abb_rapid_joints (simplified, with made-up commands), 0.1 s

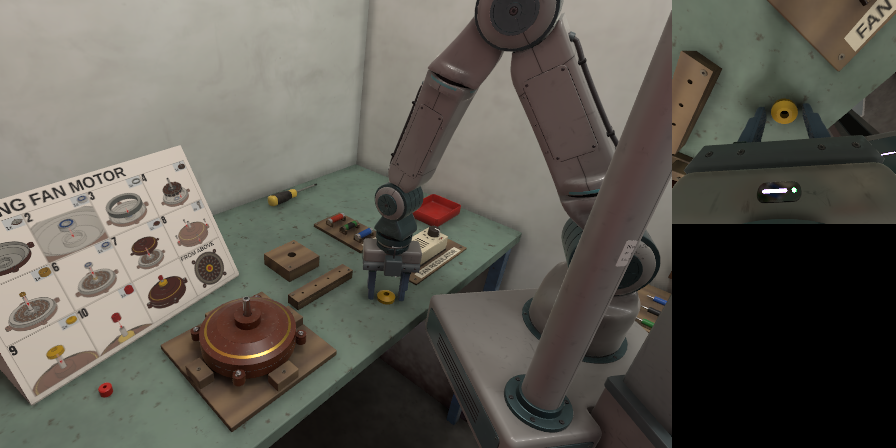R joints -63 27 -9 137 15 16 50, 258 273 15, 0 0 -100, -18 -98 0, 52. Torso joints 513. Camera -415 515 590, 85 -16 -51, -16 -99 5
MoveAbsJ [-62.6,27.4,-9.5,137.2,15.1,16.5,50.2], v10, fine, tool0;
g_MoveTo 52.4;
Set_torso [513.3];

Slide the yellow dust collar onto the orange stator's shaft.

MoveAbsJ [-62.1,27.3,-9.0,137.3,15.3,16.4,49.8], v20, fine, tool0;
